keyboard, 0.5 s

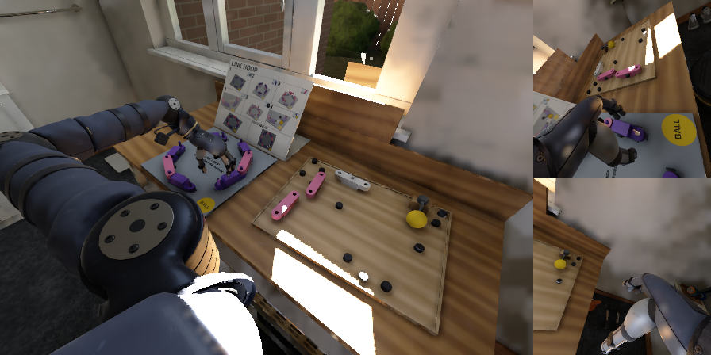R 427 223 90, 0 100 0, 83 0 56, 96, tips 15 -12 123, 21 106 124, 4 106 125, -13 107 122, -28 104 102. L -159 470 532, 0 100 0, -100 0 10, 62, tips 15 -8 124, 24 -86 125, 7 -85 125, -10 -40 66, -21 -39 59. Head 56 43. Camera 1284, 0 68 73, 100 0 0

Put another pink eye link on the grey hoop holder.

L> d130 f1 s56 e20
